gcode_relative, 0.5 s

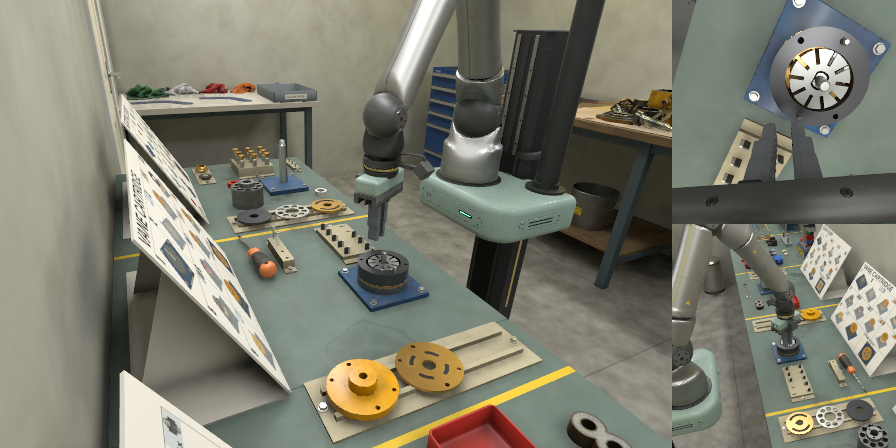R 416 166 90, 0 0 -100, 86 52 0, 13. Base. Camera 816 794 447, -40 -81 -42, -90 43 2

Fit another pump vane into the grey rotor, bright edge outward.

G91 G1 X-21.0 Y-109.2 Z-12.3 A0.4 B0.1 C47.6 S12.7
